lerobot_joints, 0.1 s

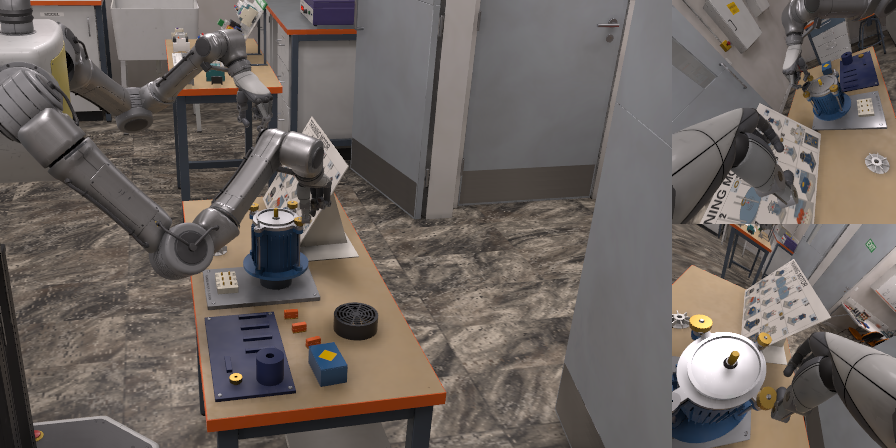R joints 39 17 -29 98 46 -83 -12, 657 -30 194, 0 0 -100, 49 87 0, 8, tips 18 36 120, 17 74 123, 7 47 80, -11 44 71. L joints 23 45 1 123 71 -95 -10, 565 319 307, -1 0 -100, -63 78 1, 18, tips 16 -27 122, 17 -75 123, 7 -47 80, -11 -43 71. Torso joints 853. Base. Camera 334 -1644 963, 21 88 -43, 98 -22 4
{"right_j1.pos": 38.5, "right_j2.pos": 16.5, "right_j3.pos": -28.7, "right_j4.pos": 98.2, "right_j5.pos": 45.5, "right_j6.pos": -82.7, "right_j7.pos": -11.6, "right_grip.pos": 7, "right_thumb_x.pos": 17.6, "right_thumb_y.pos": 36.5, "right_thumb_z.pos": 120.0, "right_index_x.pos": 17.5, "right_index_y.pos": 74.3, "right_index_z.pos": 123.4, "right_middle_x.pos": 7.1, "right_middle_y.pos": 46.6, "right_middle_z.pos": 79.6, "right_ring_x.pos": -11.0, "right_ring_y.pos": 43.7, "right_ring_z.pos": 71.2, "left_j1.pos": 23.2, "left_j2.pos": 45.5, "left_j3.pos": 0.6, "left_j4.pos": 122.7, "left_j5.pos": 71.5, "left_j6.pos": -95.5, "left_j7.pos": -9.6, "left_grip.pos": 17, "left_thumb_x.pos": 15.9, "left_thumb_y.pos": -27.1, "left_thumb_z.pos": 121.8, "left_index_x.pos": 17.3, "left_index_y.pos": -75.2, "left_index_z.pos": 123.3, "left_middle_x.pos": 7.1, "left_middle_y.pos": -47.5, "left_middle_z.pos": 80.4, "left_ring_x.pos": -10.6, "left_ring_y.pos": -43.3, "left_ring_z.pos": 71.4, "t1.pos": 853.3, "forward.pos": 0.0, "left.pos": 0.0, "turn_left.pos": 0.0}

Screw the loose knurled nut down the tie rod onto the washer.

{"right_j1.pos": 36.3, "right_j2.pos": 18.0, "right_j3.pos": -28.2, "right_j4.pos": 101.1, "right_j5.pos": 45.7, "right_j6.pos": -83.2, "right_j7.pos": -11.3, "right_grip.pos": 23, "right_thumb_x.pos": 14.5, "right_thumb_y.pos": 19.9, "right_thumb_z.pos": 122.6, "right_index_x.pos": 17.0, "right_index_y.pos": 74.5, "right_index_z.pos": 123.3, "right_middle_x.pos": 7.1, "right_middle_y.pos": 47.0, "right_middle_z.pos": 79.3, "right_ring_x.pos": -11.0, "right_ring_y.pos": 43.9, "right_ring_z.pos": 70.9, "left_j1.pos": 23.0, "left_j2.pos": 45.6, "left_j3.pos": 0.8, "left_j4.pos": 123.0, "left_j5.pos": 71.7, "left_j6.pos": -95.5, "left_j7.pos": -9.6, "left_grip.pos": 17, "left_thumb_x.pos": 15.4, "left_thumb_y.pos": -27.3, "left_thumb_z.pos": 121.6, "left_index_x.pos": 17.2, "left_index_y.pos": -75.4, "left_index_z.pos": 123.2, "left_middle_x.pos": 7.2, "left_middle_y.pos": -47.5, "left_middle_z.pos": 80.5, "left_ring_x.pos": -10.7, "left_ring_y.pos": -43.3, "left_ring_z.pos": 71.5, "t1.pos": 853.0, "forward.pos": -0.1, "left.pos": -0.1, "turn_left.pos": -0.1}
